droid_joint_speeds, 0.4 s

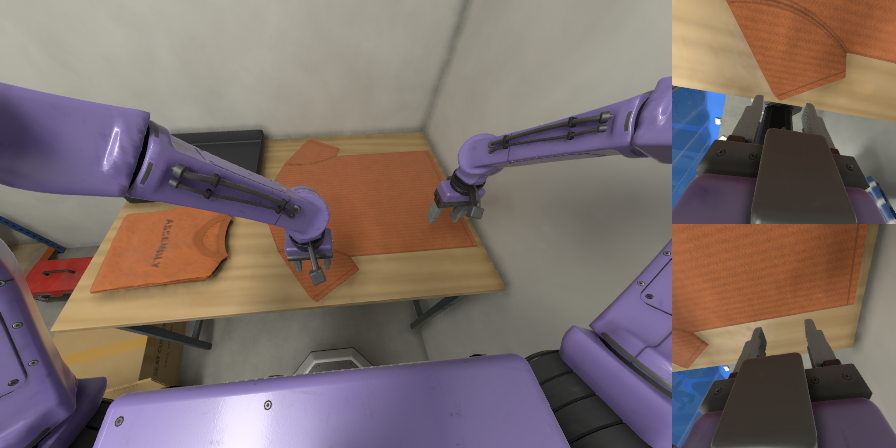R joints 152 25 -1 109 -17 -51 23, 473 -339 935, 0 0 -100, 0 -100 0, 57. L joints 148 0 41 120 -22 -46 75, 362 29 930, 0 0 -100, 0 -100 0, 57. Torso joints 734. Base. Head -5 55. Camera 122 -6 1439, 57 -5 -82, -9 -100 0

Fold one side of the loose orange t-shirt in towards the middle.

[-0.21, 0.26, -0.18, -0.16, -0.21, 0.18, -0.27, 0.40, -0.19, -0.26, -0.10, -0.04, -0.15, 0.34, 0.01, 0.39, 0.000, 0.000, 0.000, 0.000, 0.00, 0.00]
